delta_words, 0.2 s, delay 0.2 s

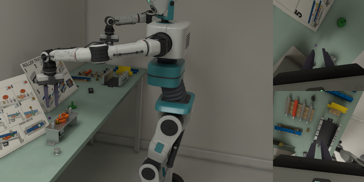R -173 535 2200, 0 100 0, 100 0 -6, 20. L -414 633 1526, 1 100 1, 88 -1 47, 34. Base. Camera 719, 1 33 94, 100 -4 0

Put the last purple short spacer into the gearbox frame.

R right 0 tipaway 0 L left 18 down 27 away 3 cw 3 tipleft 1 B500500500
